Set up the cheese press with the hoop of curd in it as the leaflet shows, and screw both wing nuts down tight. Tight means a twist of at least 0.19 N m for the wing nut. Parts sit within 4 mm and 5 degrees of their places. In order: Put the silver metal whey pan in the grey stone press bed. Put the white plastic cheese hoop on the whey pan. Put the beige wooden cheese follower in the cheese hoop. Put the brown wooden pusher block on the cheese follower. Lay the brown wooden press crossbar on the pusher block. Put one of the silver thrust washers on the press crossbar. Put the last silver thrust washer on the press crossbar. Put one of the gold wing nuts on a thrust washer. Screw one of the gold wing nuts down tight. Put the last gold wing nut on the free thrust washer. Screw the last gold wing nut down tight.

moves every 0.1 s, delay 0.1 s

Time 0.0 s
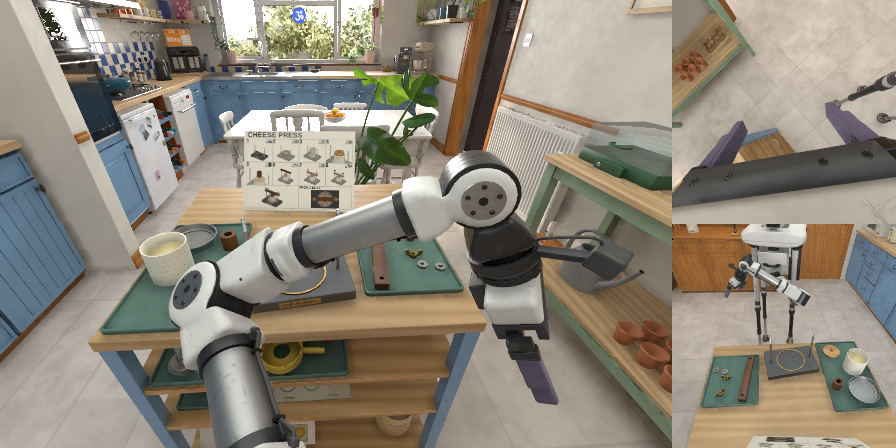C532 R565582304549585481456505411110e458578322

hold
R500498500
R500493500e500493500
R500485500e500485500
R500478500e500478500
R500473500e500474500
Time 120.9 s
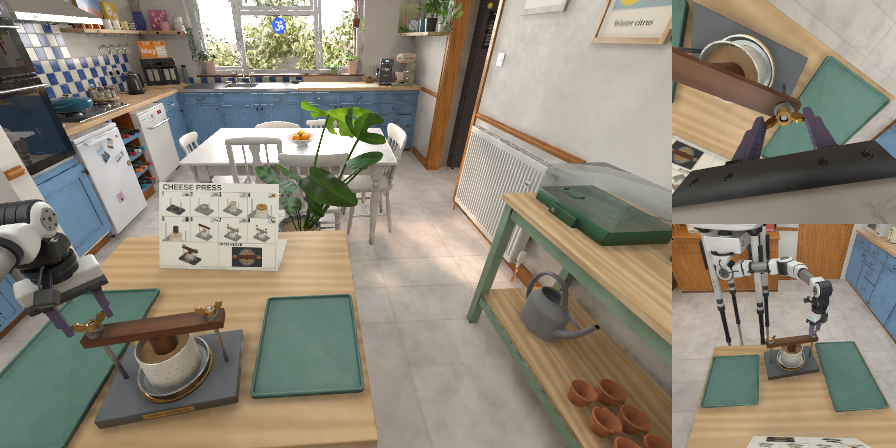C532 R381618346499600501432500427062e415569262

hold
R500500500500497500500
R500500500500479500500
R500500500500458500500
R500500500500447499500
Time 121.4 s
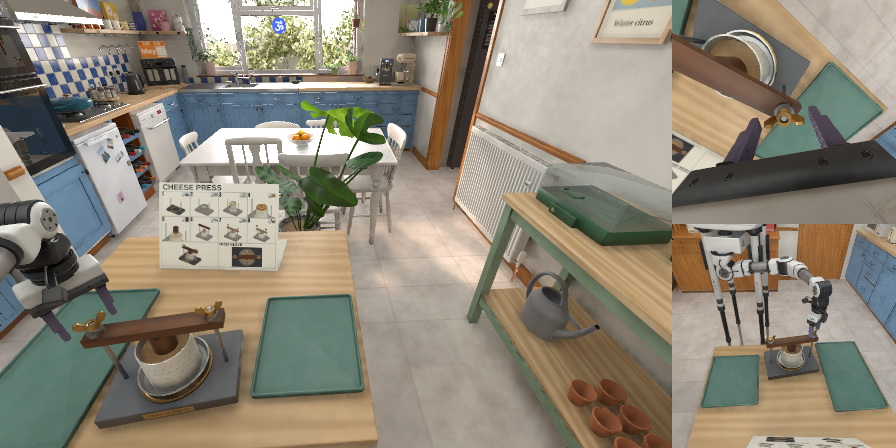C532 R381618346498600501455500411066e415569261

R500500501500445499500
R500500501500445500500
R500500500500445500500
R500500499500446500500
R500500499500446500500
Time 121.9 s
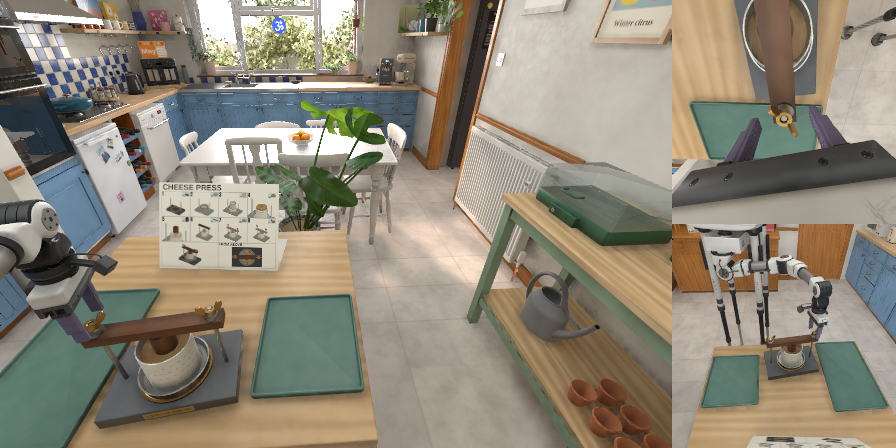C532 R381618346499600501549502413066e416567262

R500500500500445500500
R500500500500445499500
R500500501500445499500
R499500499500449500500
R496499490500467500500
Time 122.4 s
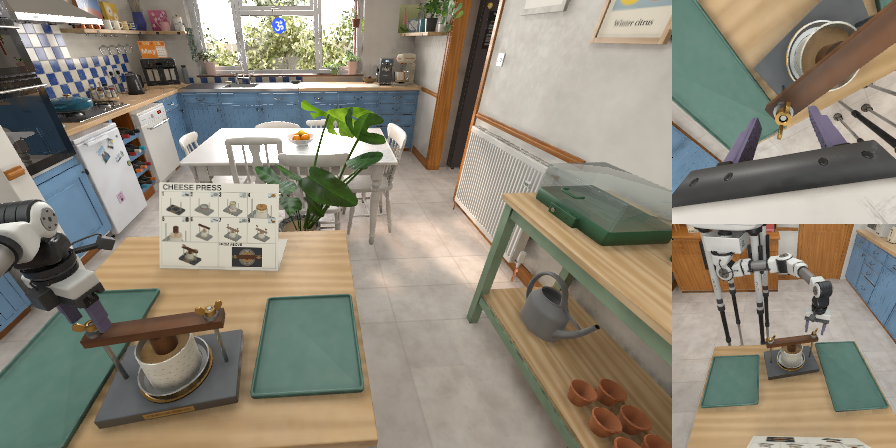C532 R381618346499600501599501490066e416565262

R491498481500487500500
R481498482
R472499490
R472501501500500500500
R477501508
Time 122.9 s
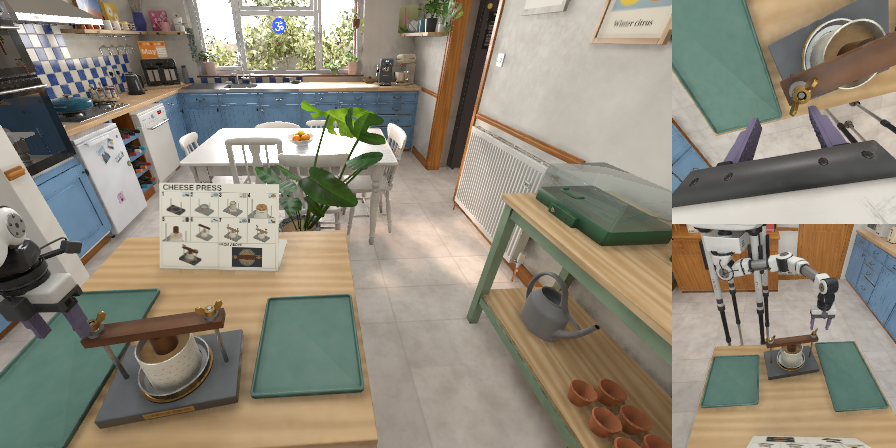C532 R371617340499600501600501502066e416566261

R485500516
R490500522
R500500526
R509500524
R516500517
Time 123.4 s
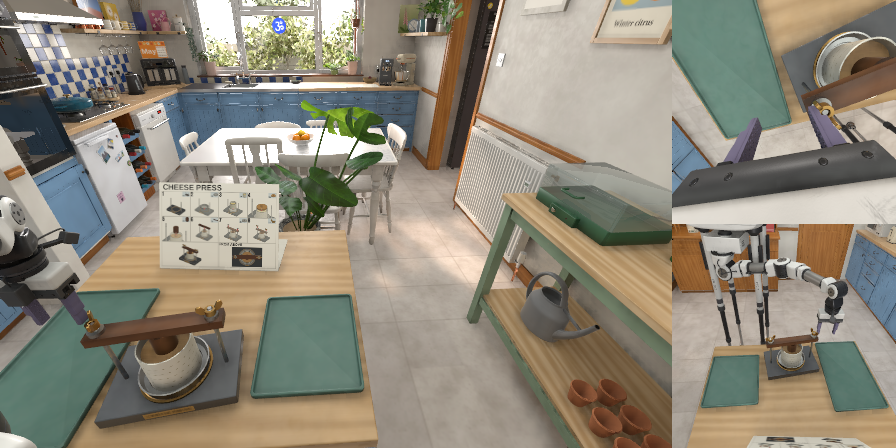C532 R368617350499600500600501501066e420567275

R520500507
R520501495
R518501486
R509500477
R501500474
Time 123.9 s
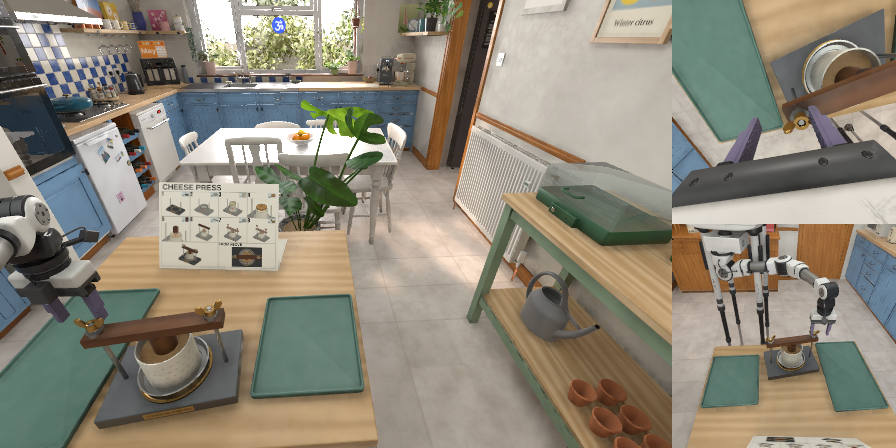C532 R376617347498600501600502501066e417565265

R491500476
R485500483
R481500494
R480500505
R483500515
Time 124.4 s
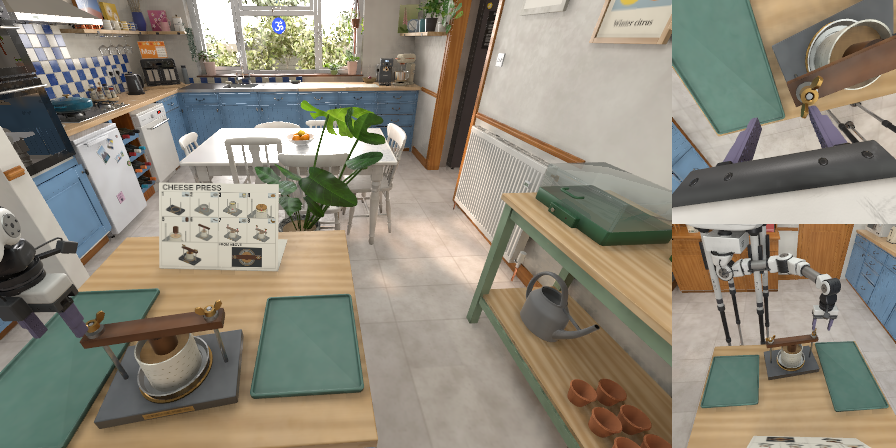C532 R370617341499600501600501501067e416566261

R490500523
R500501525
R507501524
R508501516
hold
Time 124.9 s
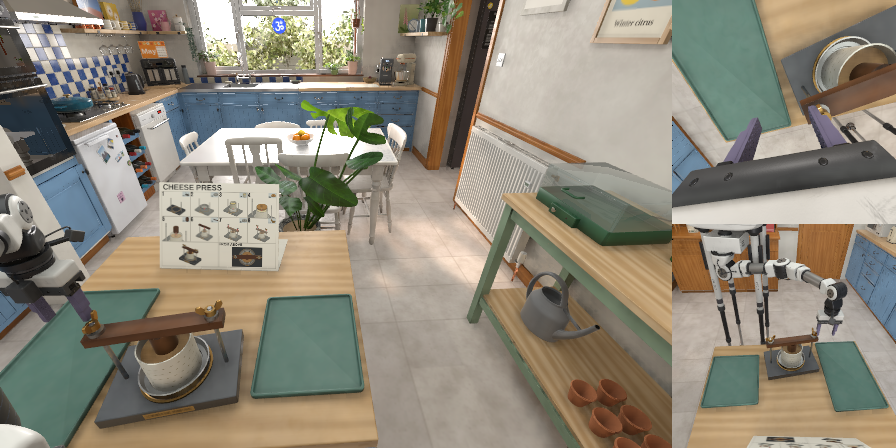C532 R368618351499600501600501501066e420568276

hold
hold
hold
hold
R509500501
R517500501
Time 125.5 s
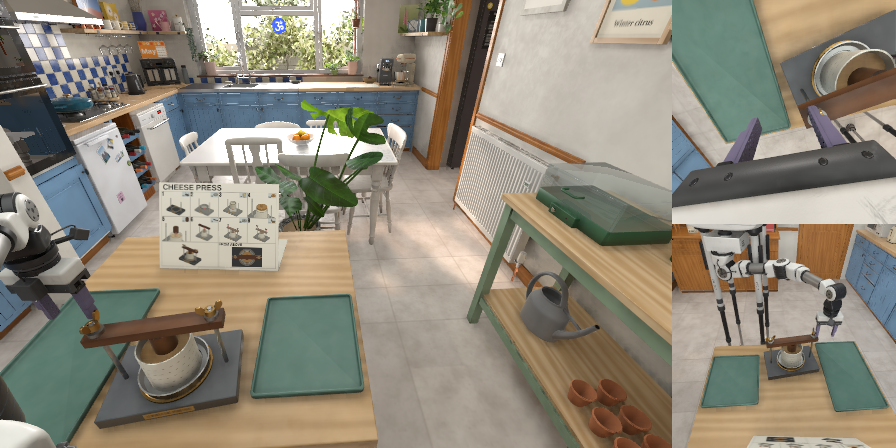C532 R370618352499600501600501501066e420567275

R519500494
R517500486
R509500477
R501500474
R491500476
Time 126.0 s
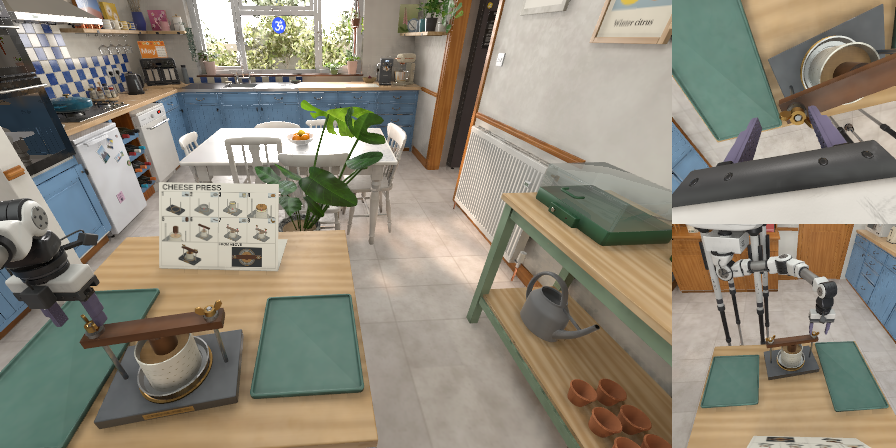C532 R376618345498600501600502502066e416565262

R484500483
R480500494
R480501505
R484501515
R490501522
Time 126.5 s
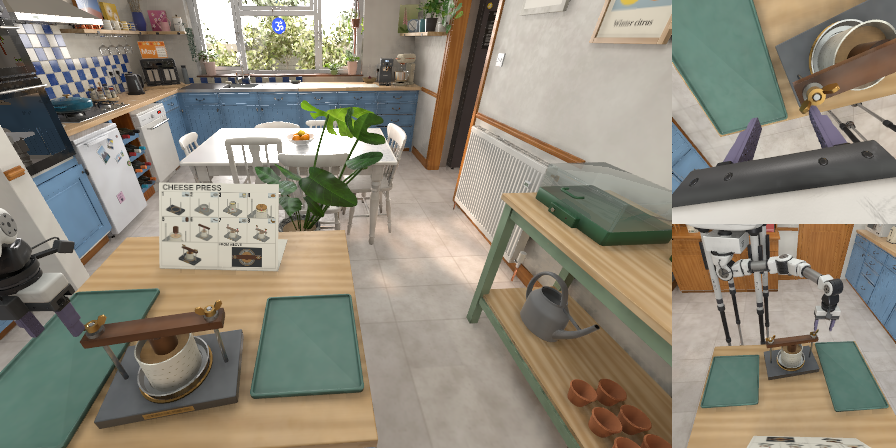C532 R367618343499600501600501501067e417567266

R500500525
R508500524
R516500517
R520501507
R520500495
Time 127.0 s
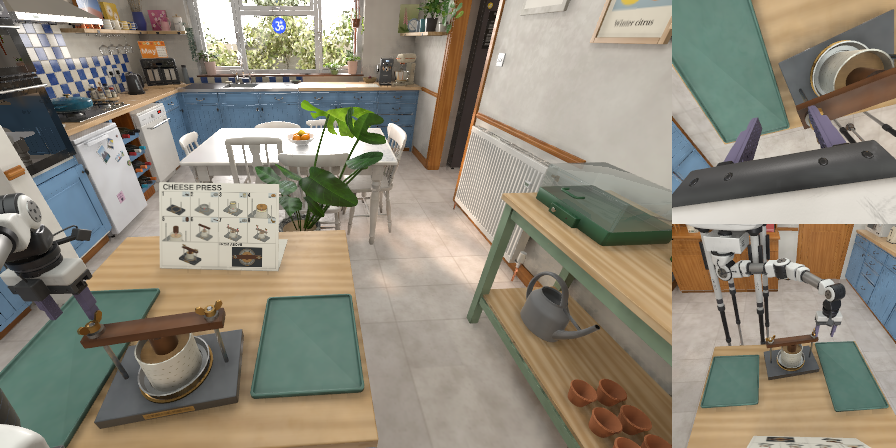C532 R371618352498600501600502501066e419567273

R517500486
R509500477
R501500474
R491500477
R484500483
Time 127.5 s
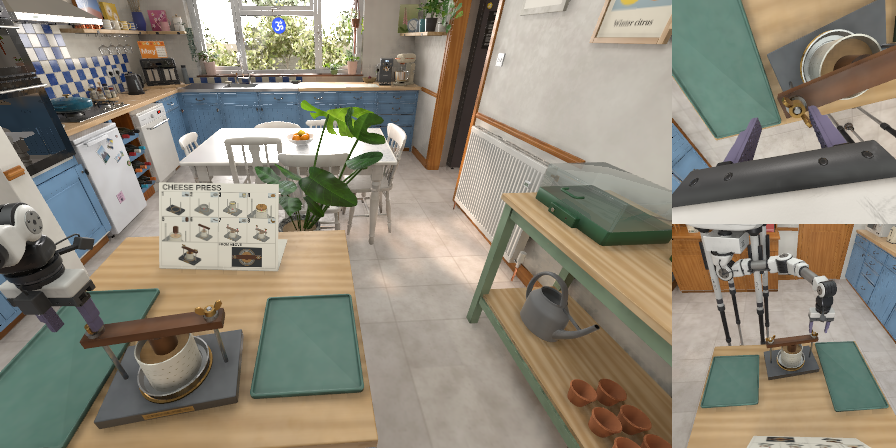C532 R374618342498600501600502502067e416566260

R481501495
R481501505
R484500515
R490500522
R500501526
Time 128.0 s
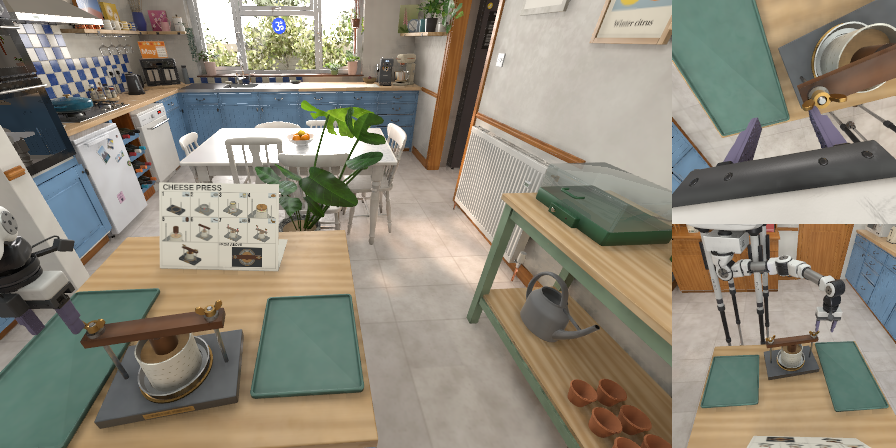C532 R367618345499600501600501501067e418567270

R508501525
R516501517
R519500507
R519500495
R519500489
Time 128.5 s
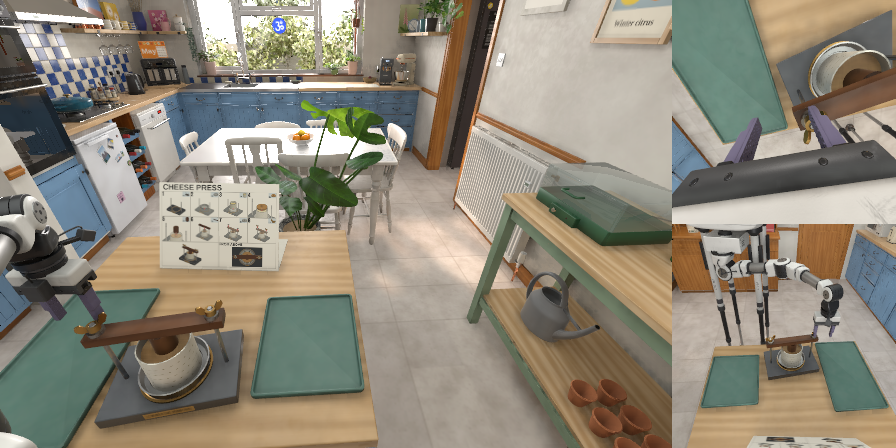C532 R374618351498600501600502501066e418567271

R517501493
R517501503
R513501502
R508502493
R503501488
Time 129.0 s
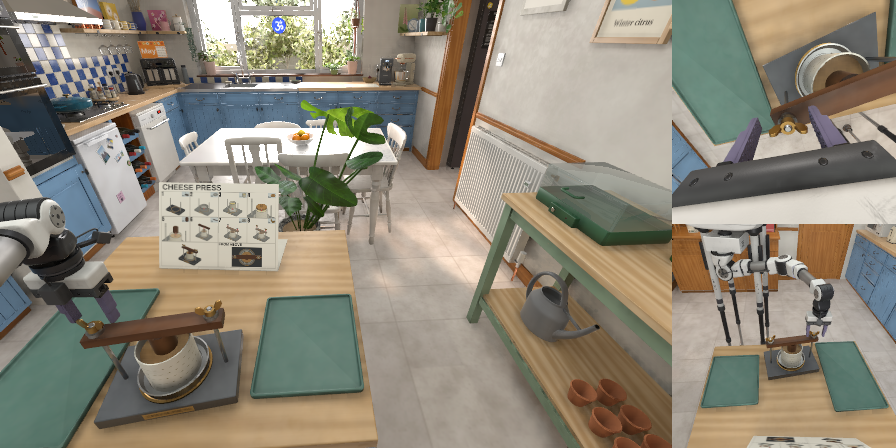C532 R380619349499600501600501502066e416566264

R501500491
R500500496
R500500498
hold
hold
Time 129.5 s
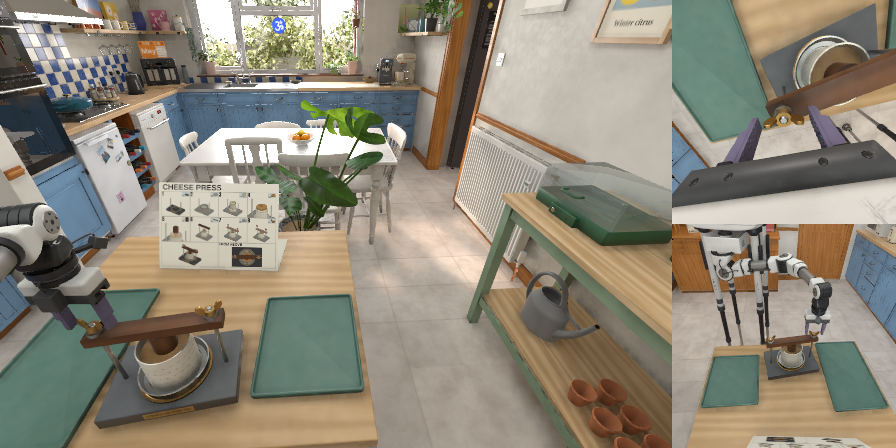C532 R381619346499600501600501501066e416566262

hold
hold
R500500500500508500500
R500500500500514500460
R500500500500512500460
R500500500500505500460
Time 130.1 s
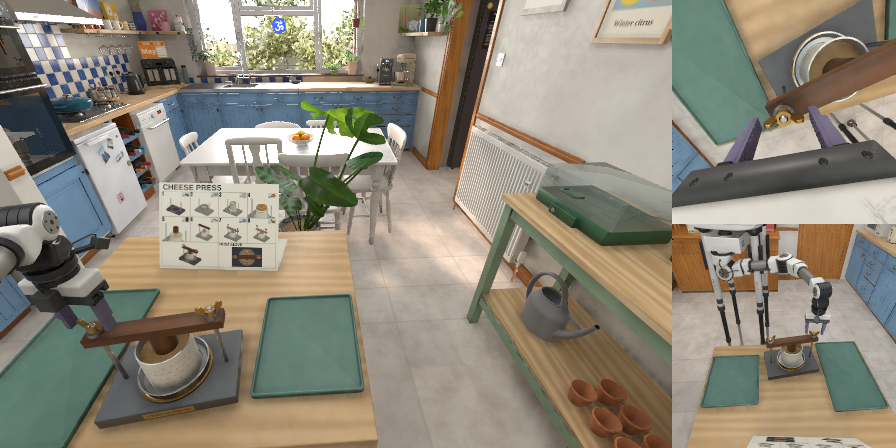C532 R381619346499600501599501489066e416566262

hold
hold
R500500500500500500460
R500500500500500500490
R500500500500500500490
R500500500500500500490
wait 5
R500500500500520500500
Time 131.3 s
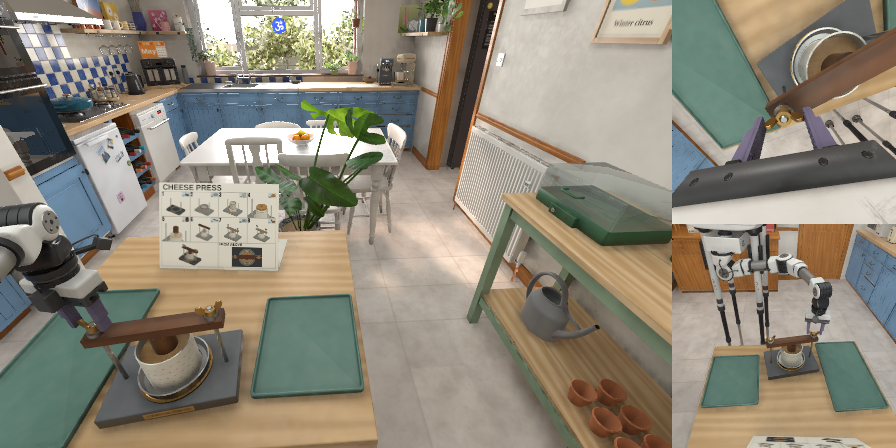C532 R381619346499600501599501487052e416566262

R500500500500541500500
R500500500500552500500
R500500500500552500500
R500500500500548500500
R500500500500543500500
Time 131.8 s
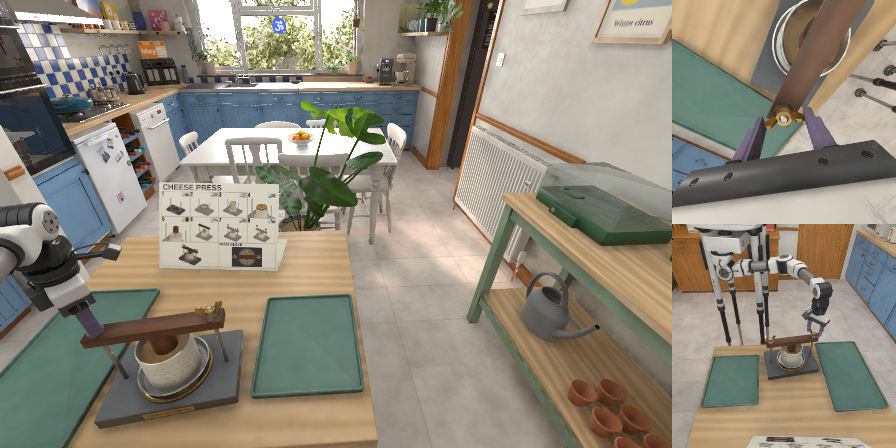C532 R381619346499600501565501424052e416568262

R500500500500537500500
R500500500501532500500
R500500500501526500500
R500500500500520501500
R500500500500512501500
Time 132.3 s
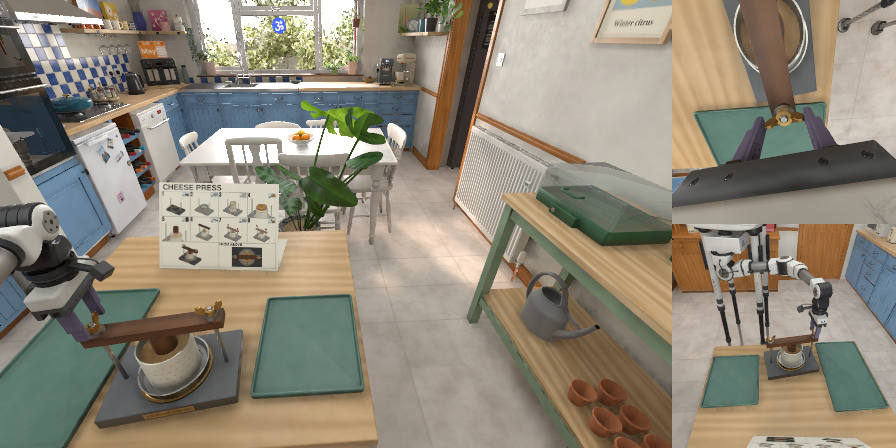C532 R381619346499600501514501401052e416569262

hold
hold
R501500500501501500514
hold
hold
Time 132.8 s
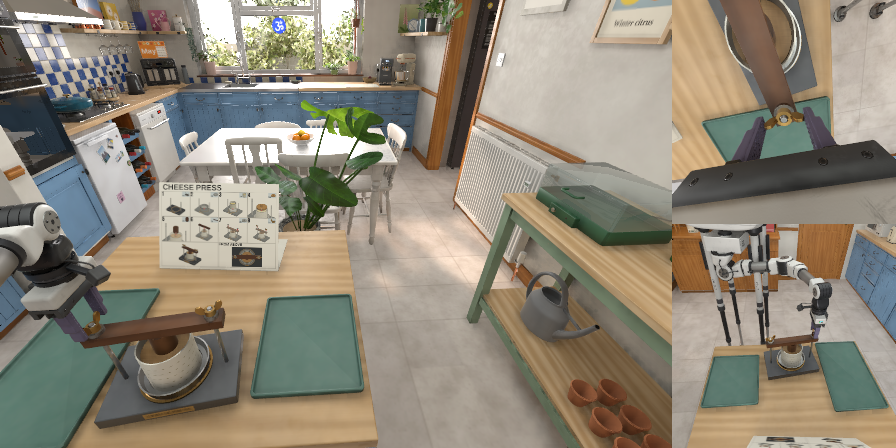C532 R381619346498600501507501400055e415569262

hold
hold
hold
R499493500
R500485500500499499540
R501476500500495497540
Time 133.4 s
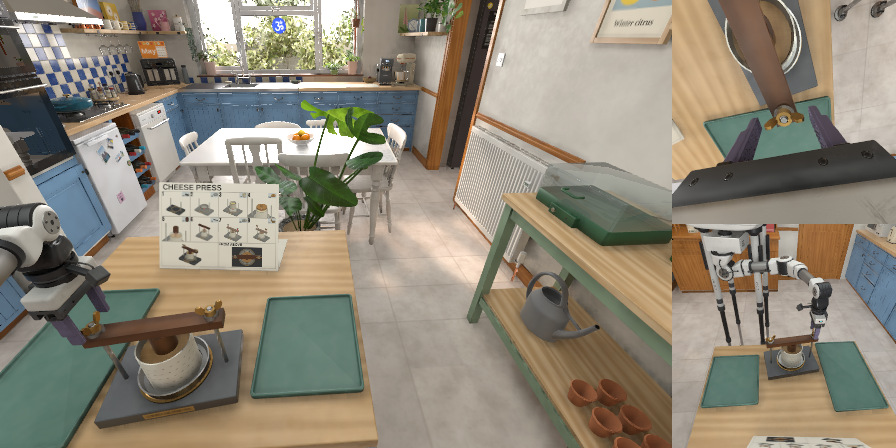C532 R381617346499600501507502400066e416567262

R503472499500489496540
R505471497500485494540
R508472495501484493528
R511473493501484493500
R513475491501483493500
